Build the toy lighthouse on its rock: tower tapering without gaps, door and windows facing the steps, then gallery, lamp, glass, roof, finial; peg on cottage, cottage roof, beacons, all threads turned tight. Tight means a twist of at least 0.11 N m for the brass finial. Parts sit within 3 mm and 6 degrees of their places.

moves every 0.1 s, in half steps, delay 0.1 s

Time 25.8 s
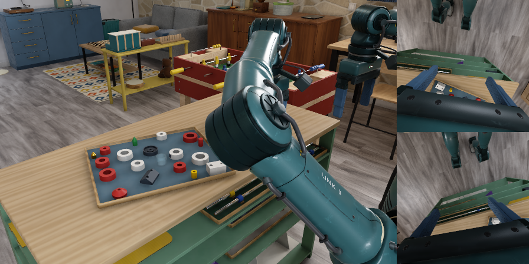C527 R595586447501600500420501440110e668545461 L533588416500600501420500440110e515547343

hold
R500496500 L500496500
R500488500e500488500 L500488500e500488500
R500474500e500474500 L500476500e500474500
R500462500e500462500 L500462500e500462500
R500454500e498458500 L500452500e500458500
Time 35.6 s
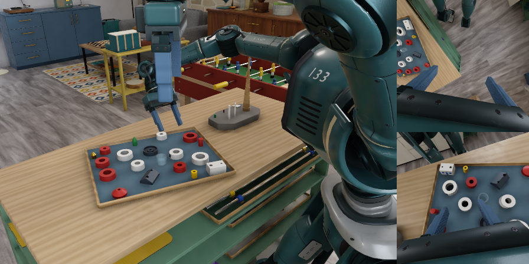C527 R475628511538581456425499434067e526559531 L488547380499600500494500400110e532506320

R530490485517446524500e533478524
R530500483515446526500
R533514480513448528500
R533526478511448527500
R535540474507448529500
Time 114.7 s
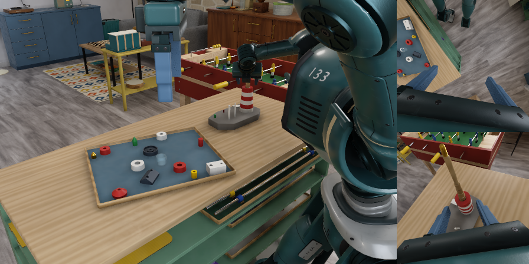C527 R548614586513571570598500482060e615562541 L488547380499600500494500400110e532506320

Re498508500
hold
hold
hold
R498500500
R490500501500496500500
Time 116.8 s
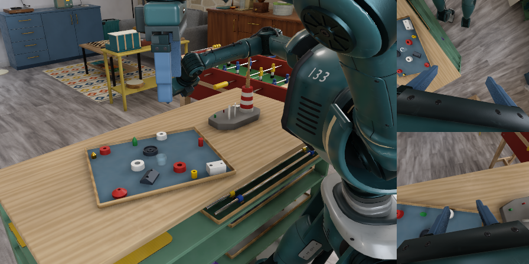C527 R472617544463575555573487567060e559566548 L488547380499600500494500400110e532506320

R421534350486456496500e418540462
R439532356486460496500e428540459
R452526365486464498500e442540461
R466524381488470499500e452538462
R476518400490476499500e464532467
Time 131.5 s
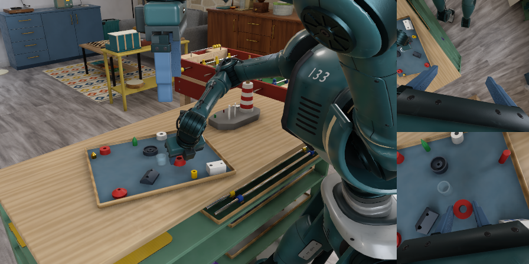C527 R481644486476584549590500543041e525585526 L488547380499600500494500400110e532506320

R513396522e503416529
R527404542500504498500e521406541
R545424564500506498500e550422552
R555442579500506498500e577444562
R560452586500506498500
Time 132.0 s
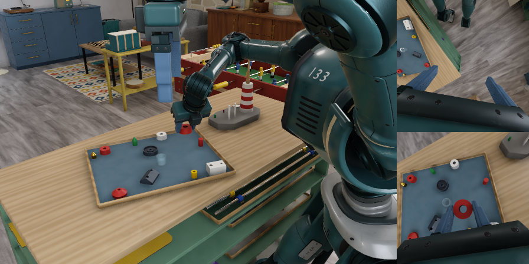C527 R488621496477584549591500541041e530566535 L488547380499600500494500400110e532506320

R560452586500506500500
R558452584502506500500
R560454586502506498500
R560452586500506498500
R560452586500506500500
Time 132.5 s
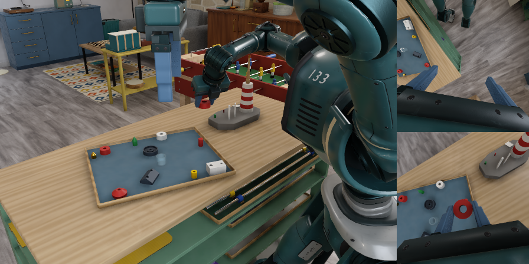C527 R503608518480584551593500537041e558561549 L488547380499600500494500400110e532506320

R558452584500506500500
R558452584502506500500e617502496
R558452586502506498500
R558454586500506498500
R558454584500506500500
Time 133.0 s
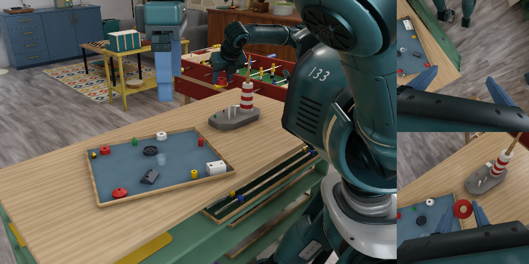C527 R519595541483584551595500532041e590561550 L488547380499600500494500400110e532505320

R558454584500506500500
R560456586e578492469
R560458588500506498500e573480466 Le500502500
R562466588502506500500e562488467
R562476590502506500500e552502470
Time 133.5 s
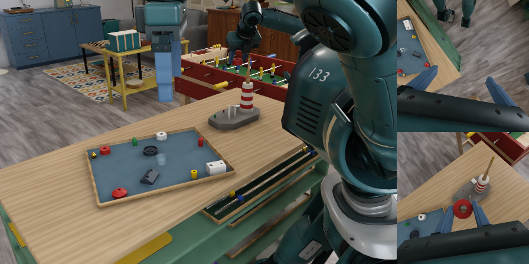C527 R534584563485584552596500528041e612562542 L488547380499600500494500400110e532506320

R563490592502506500500e548504470
R562500590e535504474
R553504575500504500500e529506479
R538504555e516504488
R521504529e509502493
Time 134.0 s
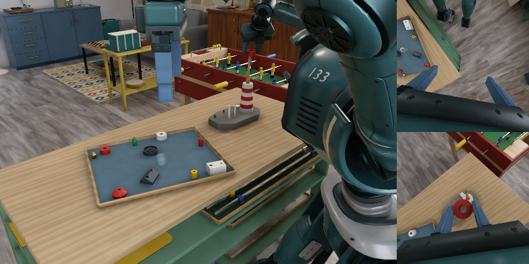C527 R549582585487584553597500524041e623562535 L488547380499600500494500400110e532506320

hold
hold
hold
R495500522
R491500543
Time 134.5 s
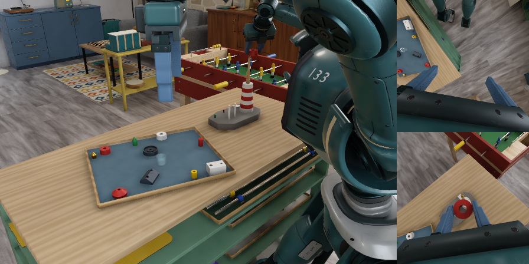C527 R551583588487584553597500524041e625563534 L488547380499600500494500400110e532506320

R489502545
R490504533
R496508518
R499520506
R502546500e509512493 Le498500500
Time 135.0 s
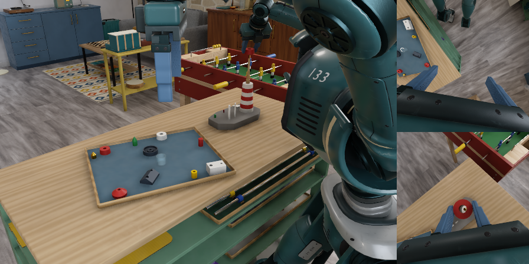C527 R549584597487584553597500524041e621561537 L488547380499600500494500400110e532506320

R500574498e513516490
R500594500e516514488
R500602498e513512490
R500590498e509510493
R500570498e500510498
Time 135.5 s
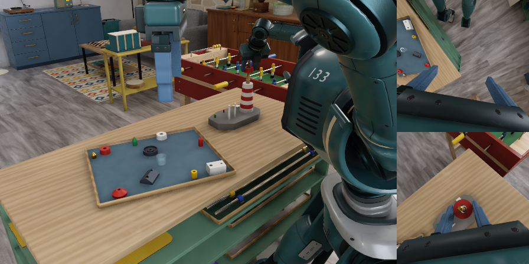C527 R549606596487584553597500523041e624564535 L488547380499600500494500400110e531506320

R500550500
R500540500
R498528500
hold
hold
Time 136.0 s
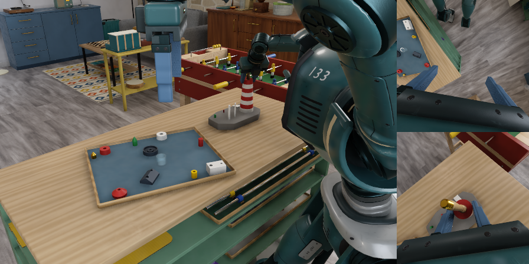C527 R549616596487583554597500523041e624566534 L488547380499600500494500400110e531506320

hold
R498504500498500500514
hold
hold
hold
R503486490
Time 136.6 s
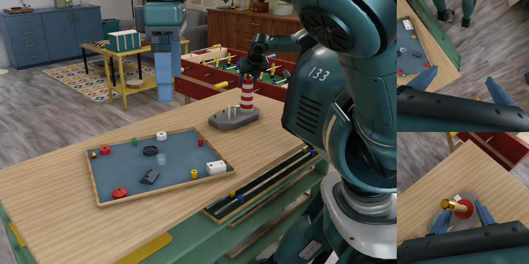C527 R549616596487584553597500523055e624566535 L488547380499600500494500400110e531506320

R507462477
R510436463e520496484
R511416457e520496484
R508404465e509492493
R505396478e493486505
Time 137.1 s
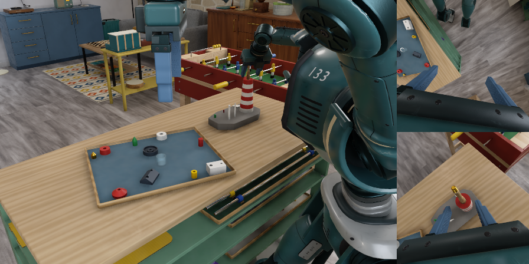C527 R551604590487584553597500523055e627565532 L488547380499600500494500400110e531506320

R501392490e484488514
R498392498e475482521
R500404500e475484521
R500424502
R500452502
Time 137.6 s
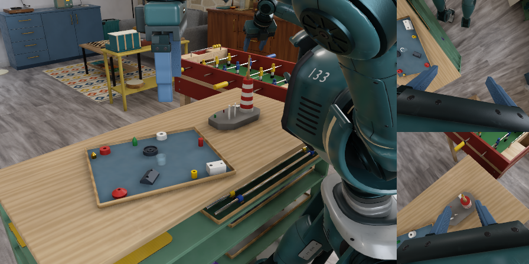C527 R551577587487584553597501524055e624561535 L488547380499600500494500400110e531506320

R500478500
hold
hold
hold
R498500502
R494500503
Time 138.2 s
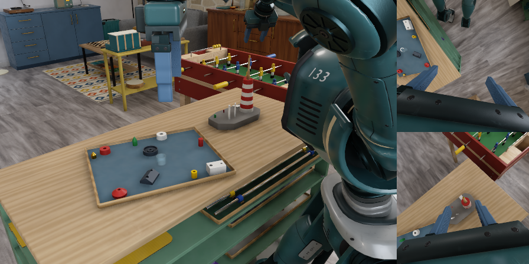C527 R551571587487584553597500524055e622560536 L488547380499600500494500400110e531506320

R483498506
R471496509502498500500
R458494511502496500500
R446492514502494502500
R434492514502494502500e450498528
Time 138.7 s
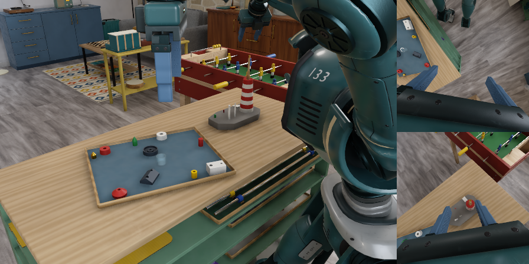C527 R544570589486584553597500525055e618558539 L488547380499600500494500400110e531506320

R422494515504494502500e440502531
R410496513504492502500
R398498508502490502500
R389502503500490502500
R380508496500490502500
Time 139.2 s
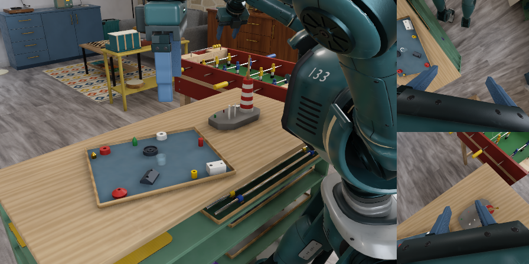C527 R521569591480582553595502532055e601557547 L488547380499600500494500400110e531506320

R372516489500490502500
R368524478498490502500
R365530468498488502500
R364538457496488502500
R363548447494488499500
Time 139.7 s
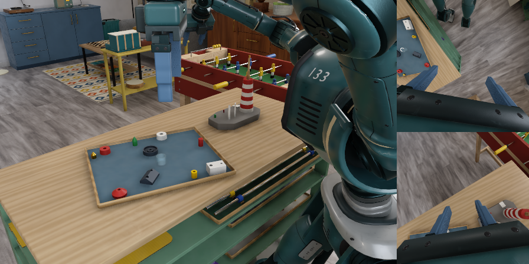C527 R488575586475583549591503541055e573559551 L488547380499600500494500400110e531506320

R367556436494488499500
R374562426494488497500e391528467
R385568418492490497500e400534460
R394572411493490495500e405536452
R405574406493490495500e412536447
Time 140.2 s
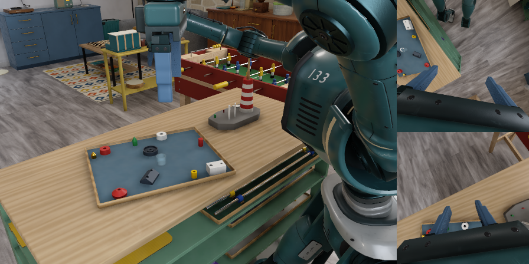C527 R455590567473587541587504549055e544565543 L488547380499600500494500400110e532506320

R415574403493490495500e420534444
R427574403493490493500e431534441
R439570404493492493500e439534440
R450566409493492493500e448530443
R460560417495494493500e458526447
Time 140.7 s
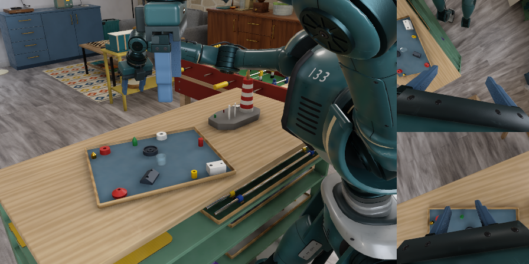C527 R435610542476591532583502556055e524574528 L488547380499600500494500400110e531506320

R469552424495494495500e465524454
R476546433497494496500
R482536447497496496500
R489526460
R493516475498498498500
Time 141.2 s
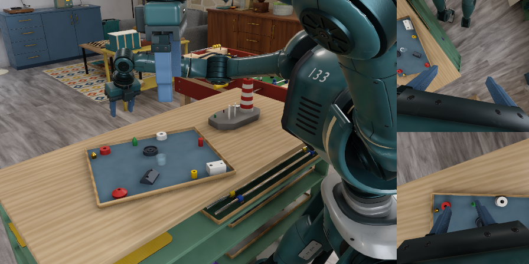C527 R429622525479594528580500560055e515580516 L488547380499600500494500400110e531506320

R497508488
hold
hold
hold
R524504519496494498497
R550506538493490495500
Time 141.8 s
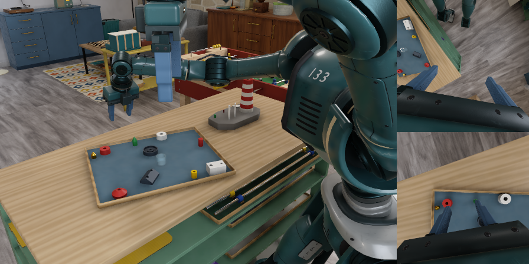C527 R428623522479594527580500561055e514581514 L488547380499600500494500400110e531506320

R572508557491486493500
R579510564489482491500
R585512567487480488500
R587512567488482486500
R586510569490482487500
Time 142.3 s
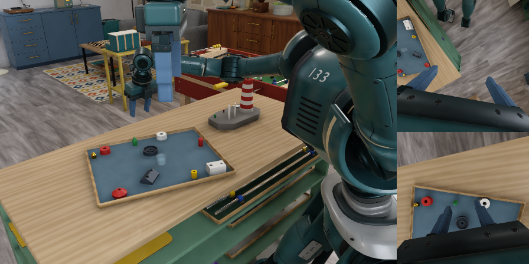C527 R445626536483597517571500571052e529583530 L488547380499600500494500400110e531506320

R584510569489482489500
R587512567490482487500
R587514567490482487500
R583524564490480487500
R577534562492482487500
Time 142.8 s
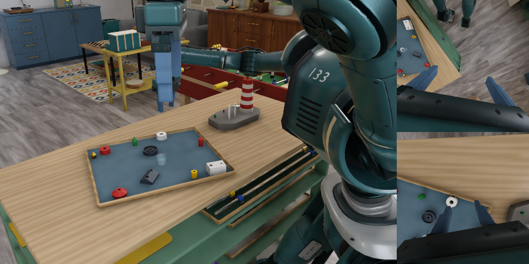C527 R468629554492599506558500581052e547581542 L488547380499600500494500400110e531506320

R563538548493486487500
R544532536495490491500
R524518519497494496500
R507506507
hold
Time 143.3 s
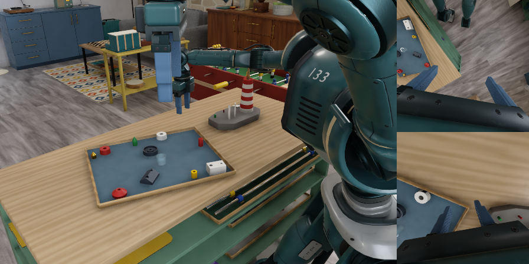C527 R482636565500600500548500588052e555580545 L488547380499600500494500400110e531506320

hold
hold
hold
R500498502
R497498506
hold
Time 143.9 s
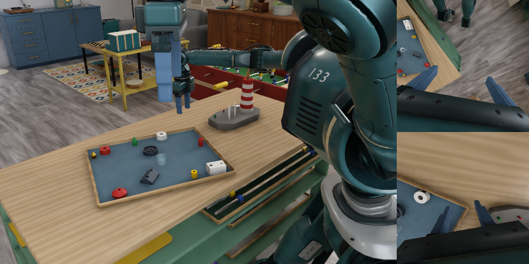C527 R482636565500600500548500588052e555580545 L488547380499600500494500400110e531506320

hold
hold
R498490500500518500500
R494482497502538500500
R493474493502552500500
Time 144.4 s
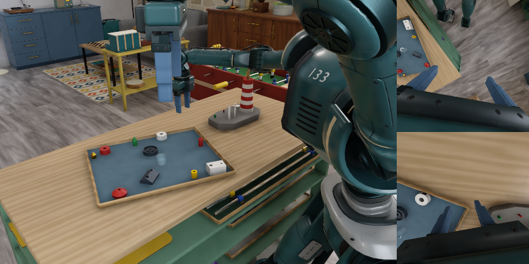C527 R481635566500600500555500583052e554580545 L488547380499600500494500400110e531506320

R493472491500560500500
R491470493500564500500
R491470493502566500500
R491468493502566500500
R491470491500564500500
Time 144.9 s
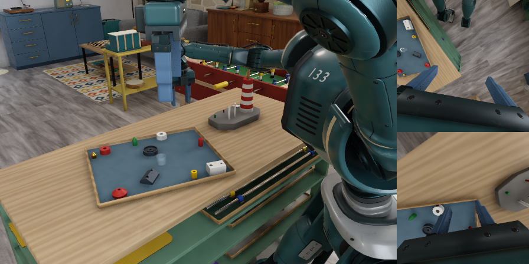C527 R479628564500600500591500542052e552579544 L488547380499600500494500400110e531506320

R491474491500564500500
R491478491500566500500
R491480491502566500500
R491486491502566500500
R489492491500564500500
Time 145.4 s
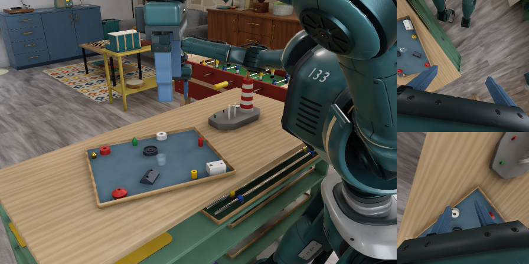C527 R477621561500600500599500484052e549579543 L488547380499600500494500400110e531506320

R487498490500564500500
R487504488500566500500
R488510486502566500500
R488514486502566500500
R486518486500564500500
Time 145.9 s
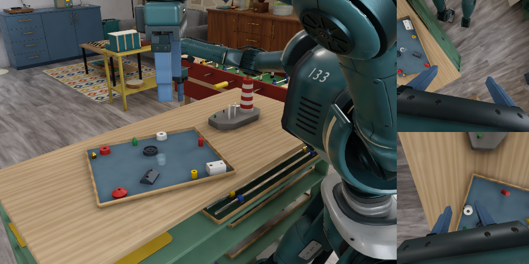C527 R474622558500600500573500432052e546581541 L488547380499600500494500400110e531506320

R486522486500564500500
R484524486502566500500e491508491
R484526486502566502500e491512491
R486526486502564502500e489514491
R486528486500564500500
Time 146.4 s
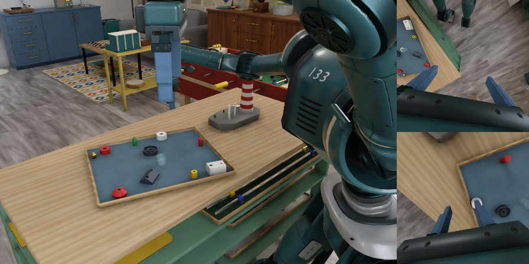C527 R470628555500600500523500403052e543584539 L488547380499600500494500400110e531506320

R486526486500566500500
R484524486500566500500
R486524486502566500500
R484524486502564500500
R486526486502564502500
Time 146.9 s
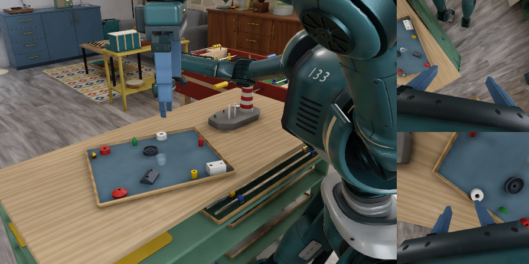C527 R466635551500600500465500406052e539588535 L488547380499600500494500400110e531506320

R484524484500564502500
R484522484500566500500
R482520484500566500500
R482520484502562500500
R484516486502552500500
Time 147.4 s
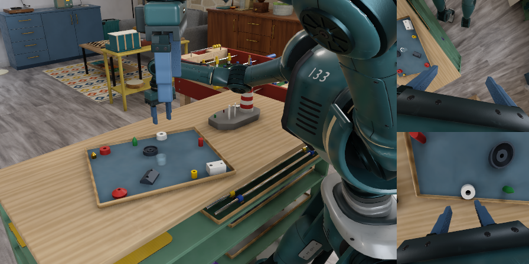C527 R461641547500600500419500441052e535592530 L488547380499600500494500400110e531506320

R487510488502538500500
R495506493500520502500
R498502498500508502500
hold
hold
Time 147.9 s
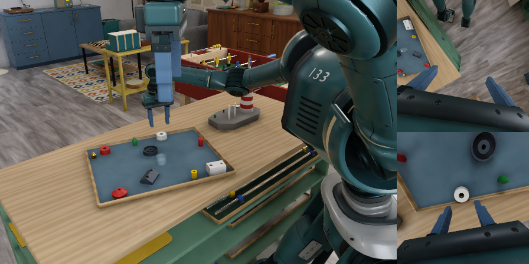C527 R459643545500600500407500462052e533594528 L488547380499600500494500400110e531506320

R505526489
R509548477
R509558479
R503550490
R500532498
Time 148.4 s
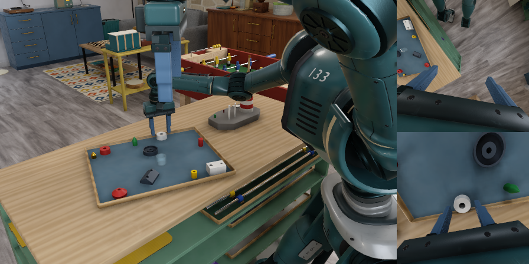C527 R461652541500600500407500462052e535598527 L488547380499600500494500400110e531506320

hold
hold
R500500500500500500460
R500500500500500500460
R500500500500500500460
R500500500500500500460
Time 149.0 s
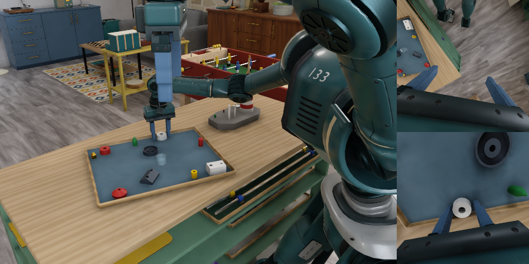C527 R461654541500600500407500462043e535599526 L488547380499600500494500400110e531506320

R502500500500500500490
R502500500500500500490
R500500500500500500490
hold
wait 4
R500488500
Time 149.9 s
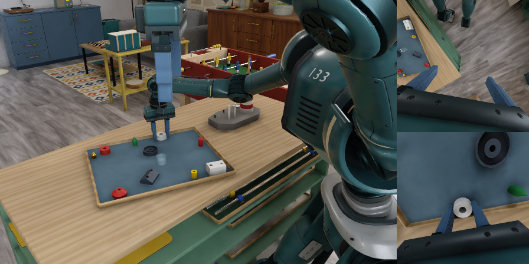C527 R461654541500600500407500462039e535599526 L488547380499600500494500400110e531506320

R500476500
R500464502
R500462500500492498500e499482512
R500474500500456498500
R500490500498416500500
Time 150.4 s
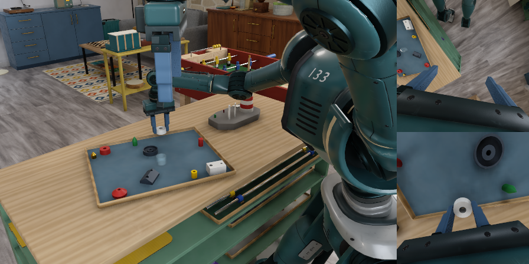C527 R461647541500600500410500457039e535597527 L488547380499600500494500400110e531506320

R500500500498396500500
R500500500498392500500
R500500500498392498500
R500500500498392498500
R500500498498390500500
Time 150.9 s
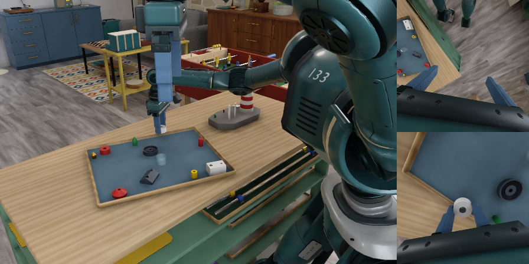C527 R461647541500600500480500402039e535594530 L488547380499600500494500400110e531506320

R500500500498390500500
R500500500500390500500
R500500500500392500500
R500500498498392500500
R500500500498392500500
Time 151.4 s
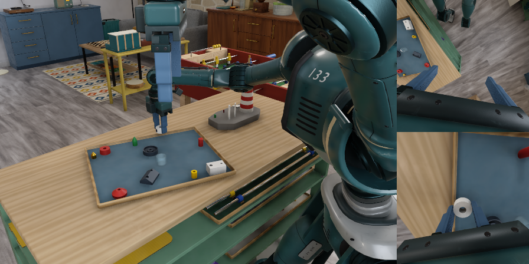C527 R461647541500600500571500429039e535592531 L488547380499600500494500400110e531506320

R500500500498390500500
R500500500500390500500
R500500500500390500500e499488506
R502502500498398498500
R500514500498434500500
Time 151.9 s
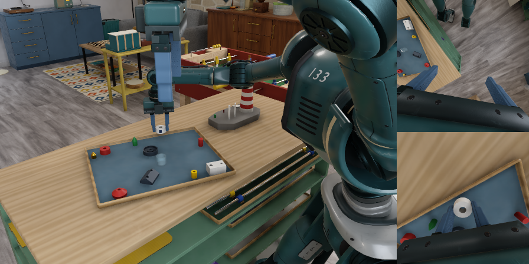C527 R461647541500600500598500519039e536590532 L488547380499600500494500400110e531506320

R500526500
R500534500
R500532500
R500524500
R500512500
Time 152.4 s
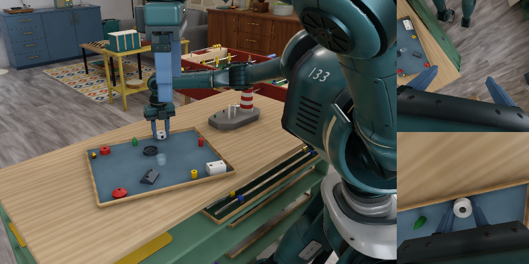C527 R461654541500600500593500538039e535591531 L488547380499600500494500400110e531506320

hold
hold
hold
R500502500500498498514
hold
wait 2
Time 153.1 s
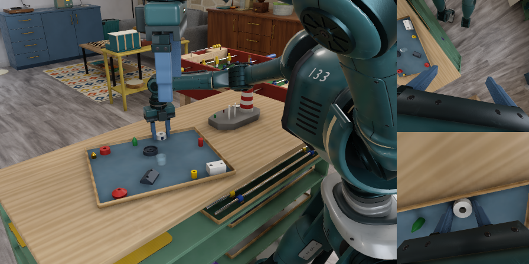C527 R461654541500600500592500539048e535591531 L488547380499600500494500400110e531506320

R500486500
R500462500
R501440494508500503500
R504430480517494508500
R508436467531490514500
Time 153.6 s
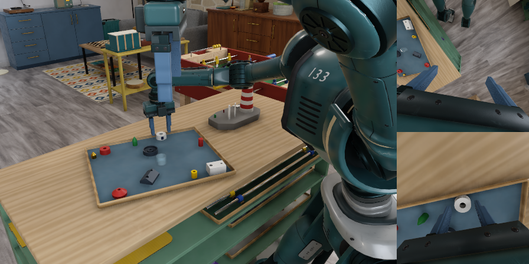C527 R461648541499600502592500539053e536589533 L488547380499600500494500400110e531506320

R509454457540486519500
R510466447546482522500
R509468443547482524500
R509474443545482528500
R507484444543482529500
